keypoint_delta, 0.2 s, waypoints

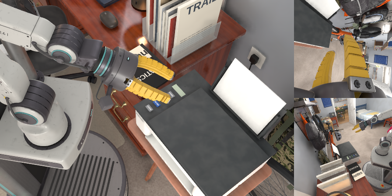R 44 609 409, 86 50 -13, 50 -87 -7, 51. Camera 998, 0 84 54, 100 0 0

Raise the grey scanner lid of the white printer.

R500519500502497500497505501
